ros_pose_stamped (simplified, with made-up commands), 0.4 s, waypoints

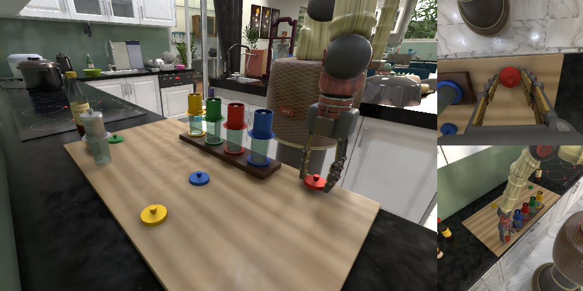R 468 262 44, 0 0 -100, -3 100 0, 54. Camera 952 423 341, -61 -66 -43, -74 67 1
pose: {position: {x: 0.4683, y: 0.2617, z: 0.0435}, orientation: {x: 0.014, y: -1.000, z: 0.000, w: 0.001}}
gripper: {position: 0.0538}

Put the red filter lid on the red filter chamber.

pose: {position: {x: 0.4740, y: 0.2236, z: 0.1841}, orientation: {x: 0.014, y: -1.000, z: -0.001, w: 0.001}}
gripper: {position: 0.0449}
